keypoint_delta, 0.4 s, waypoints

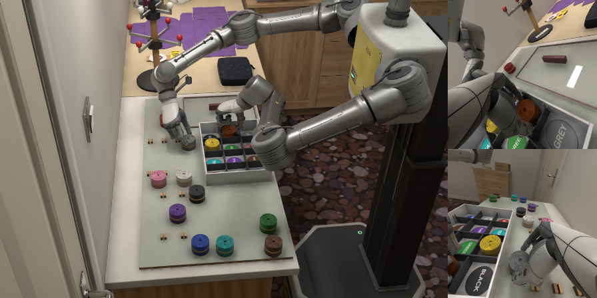R -124 1163 1533, 44 90 -6, -14 0 -99, 33, tips 13 15 134, 16 81 135, 7 47 80, -11 43 71. L 24 1160 1585, 0 100 0, 92 0 -39, 33, tips 13 -16 134, 16 -82 135, 7 -48 68, -11 -47 60. Base. Camera 1217, 0 62 78, 100 0 0

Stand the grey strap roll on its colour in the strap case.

R500500500498500483503500517t501514498i502485497m500500497r500500497 L497469490507501497494501502t499504500i500493500m500501508r500503509 B500500500
